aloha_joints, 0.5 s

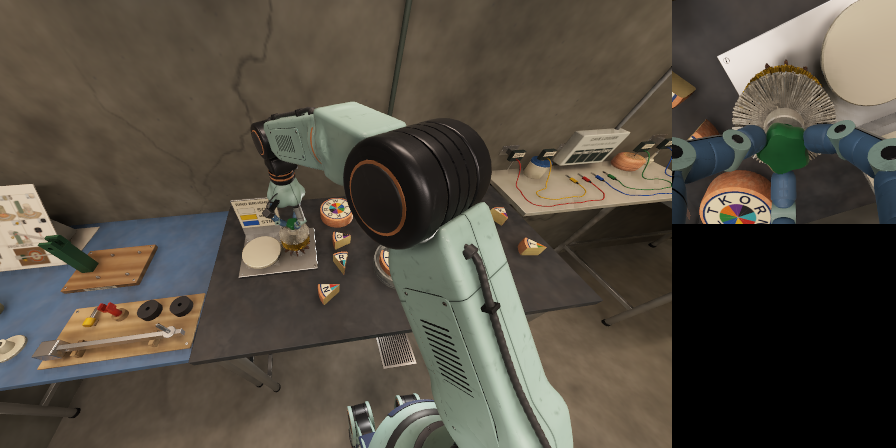R joints -27 31 74 -4 69 -7, 511 258 158, 0 0 -100, 82 57 0, 29, tips 0 -22 145, 20 12 145, -20 11 146. Torso joints 279. Base. Camera 52 198 628, 67 -10 -73, -15 -99 0
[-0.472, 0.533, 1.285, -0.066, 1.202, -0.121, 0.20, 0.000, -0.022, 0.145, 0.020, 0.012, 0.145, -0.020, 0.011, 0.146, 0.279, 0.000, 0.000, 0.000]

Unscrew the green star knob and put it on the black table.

[-0.472, 0.530, 1.288, -0.063, 1.202, -1.165, 0.10, 0.000, 0.003, 0.132, -0.012, -0.007, 0.123, 0.013, -0.006, 0.123, 0.279, 0.000, 0.000, 0.000]
